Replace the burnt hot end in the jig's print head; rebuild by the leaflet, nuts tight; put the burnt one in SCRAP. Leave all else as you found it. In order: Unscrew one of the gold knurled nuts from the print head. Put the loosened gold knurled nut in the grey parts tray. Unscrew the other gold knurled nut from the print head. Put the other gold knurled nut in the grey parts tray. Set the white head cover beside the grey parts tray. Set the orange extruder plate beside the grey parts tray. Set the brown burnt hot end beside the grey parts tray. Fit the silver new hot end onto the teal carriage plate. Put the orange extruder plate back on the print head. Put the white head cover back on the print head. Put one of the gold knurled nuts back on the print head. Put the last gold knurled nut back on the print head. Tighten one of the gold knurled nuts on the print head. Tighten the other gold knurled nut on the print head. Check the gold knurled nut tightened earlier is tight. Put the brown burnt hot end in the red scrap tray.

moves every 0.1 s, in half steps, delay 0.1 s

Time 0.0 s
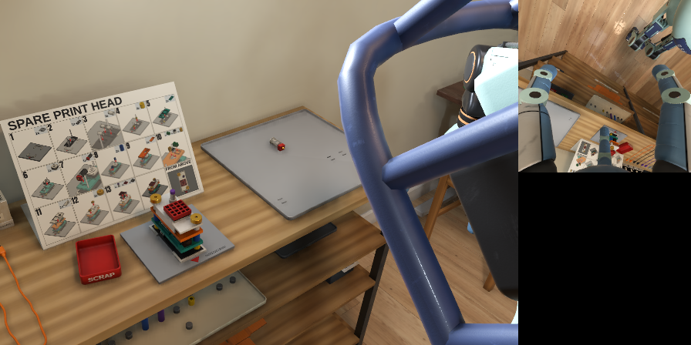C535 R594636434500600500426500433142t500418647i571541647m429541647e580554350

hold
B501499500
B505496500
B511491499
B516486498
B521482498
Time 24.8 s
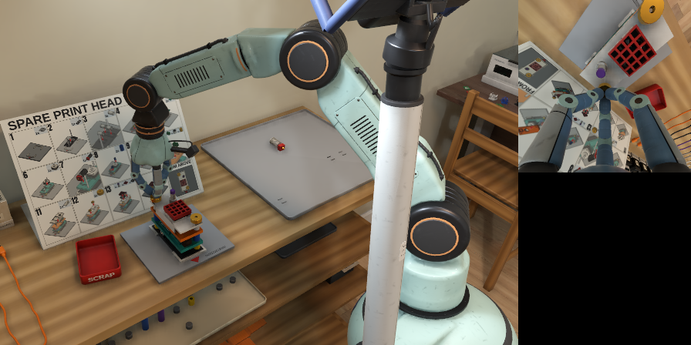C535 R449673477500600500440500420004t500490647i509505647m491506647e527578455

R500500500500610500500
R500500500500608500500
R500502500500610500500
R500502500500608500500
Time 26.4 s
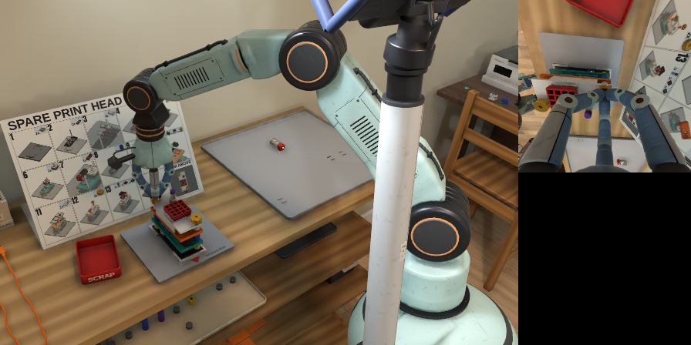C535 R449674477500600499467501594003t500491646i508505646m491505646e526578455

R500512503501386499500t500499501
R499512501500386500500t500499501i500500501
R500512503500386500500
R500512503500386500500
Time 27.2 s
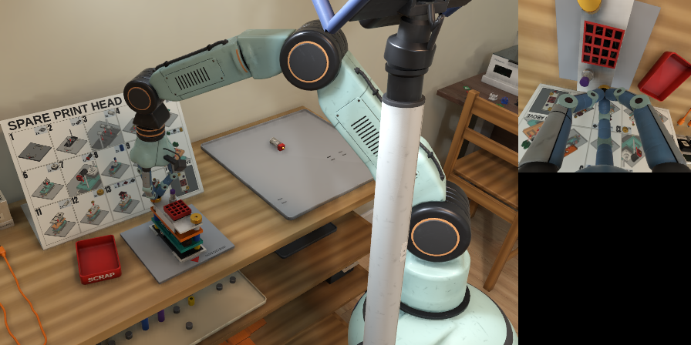C535 R449674477500600500410500456003t500491647i508505647m492504647e526578455

R497514503500388500500
R499514501500386500500
R499514501501388499500
R499512501500396500500m499502501
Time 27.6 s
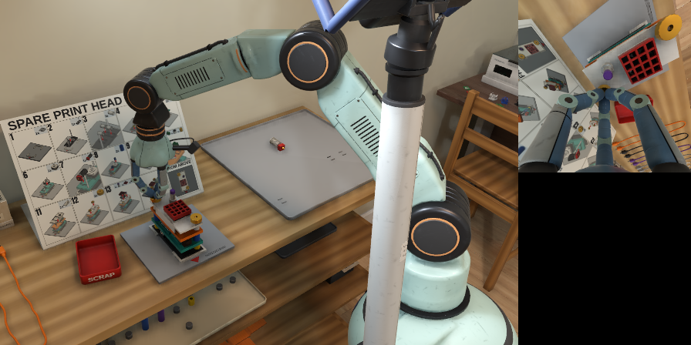C535 R449674477500600499472499404003t500491647i508504647m492504647e526578455

R499504501500436500500
R499494501500484500500i501501501
R499492501500540500500i501501500
R499496501500586500500t500501500m500500499
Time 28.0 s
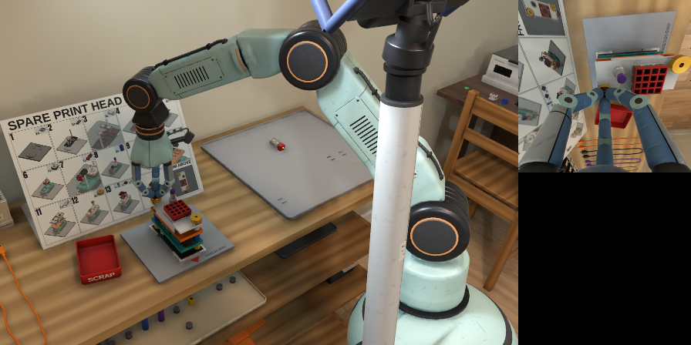C535 R449673477500600499503499400005t500489647i509505647m491506647e526578455

R500500500500604500500t500501499i500500499
R500500500500608500500
R500500500501610499500
R500500500501612499500
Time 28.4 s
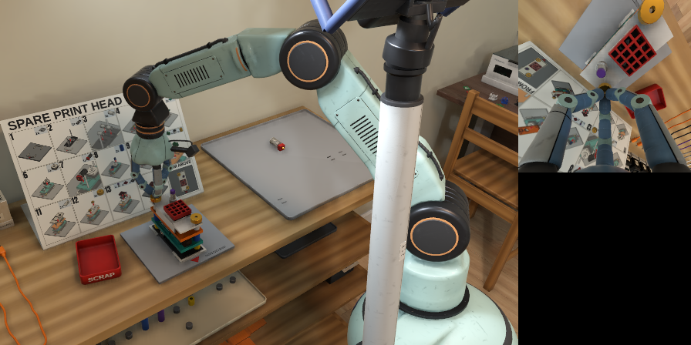C535 R449673477500600500432500426004t500490646i509505646m492505646e527578455

R500500500500612500500
R500500500501608501500
R500500500500610500500
R500500500500612500500
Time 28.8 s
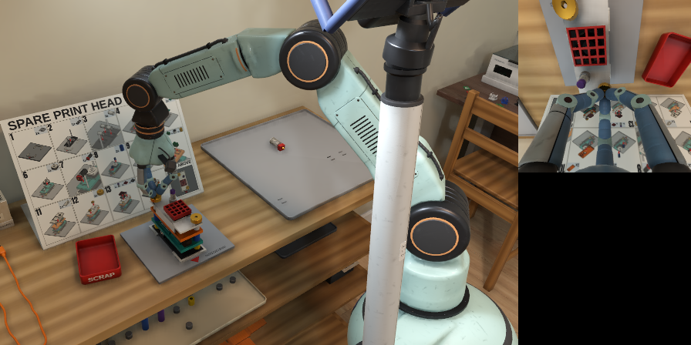C535 R449673477500600500400500502004t500490646i509505646m492505646e527578455

R500500500500608500500
R500500500500608500500
R500500500501610501500
R500502500501612501500
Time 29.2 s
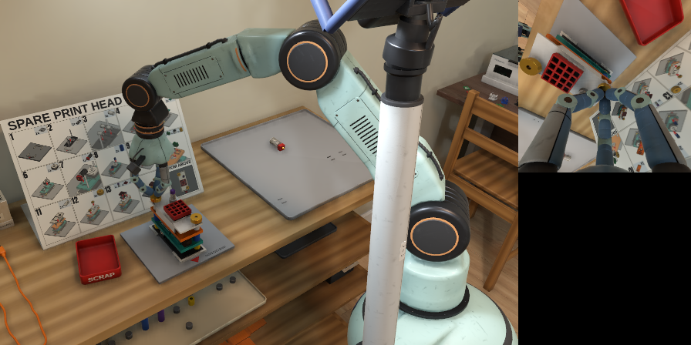C535 R449673477500600500434500575004t500490646i509505646m492505646e526578455

R500500500500610500500
R500502500500602500500
R500510500500564500500
R500518500500514500500
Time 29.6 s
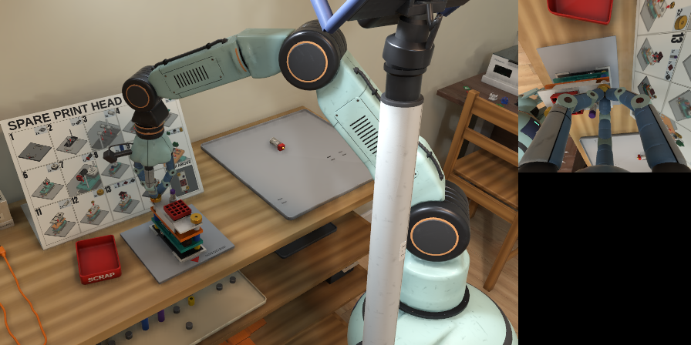C535 R449673477500600500499500600004t500490646i509505646m492505646e526578455

R500514500500458500500
R500512500500412500500
R500512500500390500500t500504498i495497497m505497497
R500512500500388500500t500510495i487492492m513492492
